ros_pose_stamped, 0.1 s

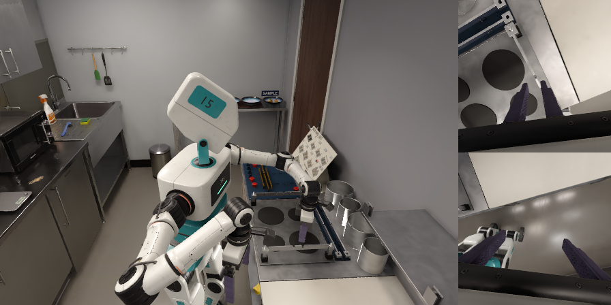R 329 -330 310, 0 0 -100, 0 -100 0, 128. L 482 94 138, -3 0 -100, 9 -100 0, 28. Base. Camera 506 -867 1046, -31 82 -47, 94 35 -1
right_pose: {position: {x: 0.3292, y: -0.3300, z: 0.3105}, orientation: {x: -1.000, y: 0.000, z: 0.000, w: 0.001}}
right_gripper: {position: 0.1280}
left_pose: {position: {x: 0.4824, y: 0.0939, z: 0.1379}, orientation: {x: -0.999, y: -0.047, z: 0.015, w: 0.001}}
left_gripper: {position: 0.0276}
base: {forward: 0.0000, left: 0.0000, turn_left: 0.000}

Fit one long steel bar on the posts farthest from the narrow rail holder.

right_pose: {position: {x: 0.3294, y: -0.3300, z: 0.3105}, orientation: {x: -1.000, y: 0.000, z: 0.000, w: 0.001}}
left_pose: {position: {x: 0.4969, y: 0.1082, z: 0.1430}, orientation: {x: -0.999, y: 0.032, z: 0.021, w: 0.002}}
